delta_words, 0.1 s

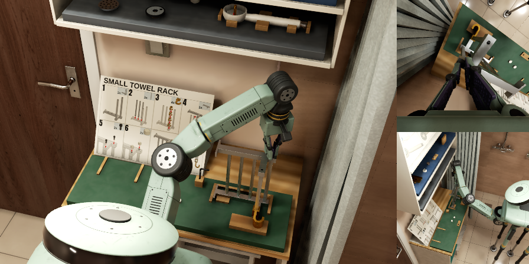R 237 1095 1061, 0 100 0, -97 0 -26, 9. Base. Camera 1375, 1 69 72, 100 -1 0

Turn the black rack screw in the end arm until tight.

R right 2 cw 31 close 8 B500500500
